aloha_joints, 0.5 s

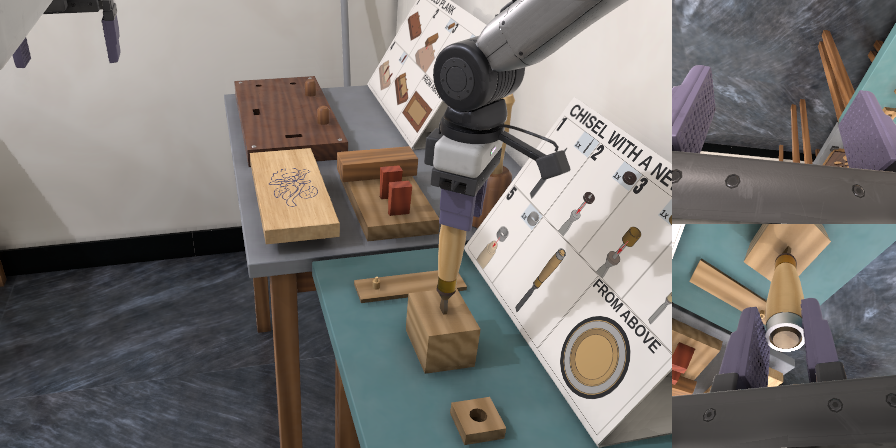R joints -16 87 -35 109 64 -45 -19, 256 -518 224, 0 0 -100, -77 64 0, 27. L joints 60 6 -75 95 61 -103 82, 443 -71 387, 0 0 -100, 0 -100 0, 94. Torso joints 625. Camera -376 -237 623, 83 -17 -53, -19 -98 0
[1.054, 0.104, -1.310, 1.658, 1.064, -1.790, 1.429, 1.00, -0.271, 1.512, -0.613, 1.910, 1.116, -0.782, -0.331, 0.29, 0.625]

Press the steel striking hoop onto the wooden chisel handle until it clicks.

[1.054, 0.104, -1.310, 1.658, 1.064, -1.789, 1.429, 1.00, -0.271, 1.510, -0.614, 1.908, 1.116, -0.781, -0.332, 0.45, 0.625]
